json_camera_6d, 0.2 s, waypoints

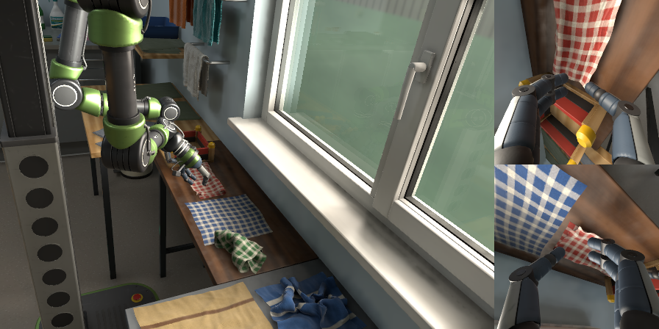R -179 59 1416, 19 69 70, -89 -19 42, 34, tips 0 -26 145, 12 25 147, -12 25 147. L -253 -24 1554, 39 59 71, -77 63 -10, 25, tips 0 21 145, 12 -21 146, -12 -21 146. Base. Camera 822, 10 -87 -48
{"right": {"position": [-0.179, 0.059, 1.416], "rotation": [-0.418, 0.702, -0.577, -0.890, -0.187, 0.417], "gripper": 0.034, "thumb": [0.000, -0.026, 0.145], "index": [0.012, 0.025, 0.147], "middle": [-0.012, 0.025, 0.147]}, "left": {"position": [-0.253, -0.024, 1.554], "rotation": [0.503, 0.505, -0.701, -0.769, 0.631, -0.098], "gripper": 0.025, "thumb": [0.000, 0.021, 0.145], "index": [0.012, -0.021, 0.146], "middle": [-0.012, -0.021, 0.146]}, "base": [0.000, 0.000, 0.000]}

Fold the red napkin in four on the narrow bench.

{"right": {"position": [-0.174, 0.052, 1.429], "rotation": [-0.296, 0.748, -0.594, -0.949, -0.159, 0.272], "gripper": 0.047, "thumb": [0.000, -0.033, 0.145], "index": [0.012, 0.032, 0.146], "middle": [-0.012, 0.031, 0.147]}, "left": {"position": [-0.245, -0.026, 1.562], "rotation": [0.480, 0.497, -0.723, -0.807, 0.574, -0.140], "gripper": 0.021, "thumb": [0.000, 0.017, 0.144], "index": [0.012, -0.018, 0.145], "middle": [-0.012, -0.019, 0.145]}, "base": [0.000, 0.000, 0.000]}
